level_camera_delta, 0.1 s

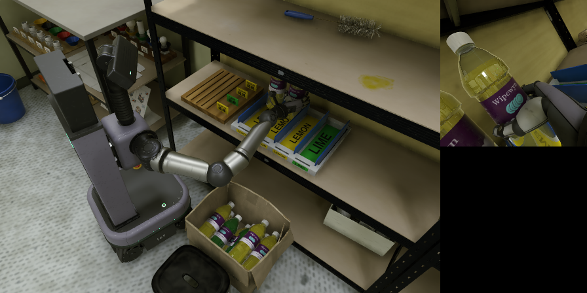R 314 806 1035, 21 5 98, 98 -2 -21, 68, tips 12 2 105, 16 84 106, 2 82 106, -12 83 102. Base. Camera 1521, 0 74 67, 100 0 0

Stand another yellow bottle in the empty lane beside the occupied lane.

R500501501500500500512t501488499i502506499m501507500r501507500 B500500500
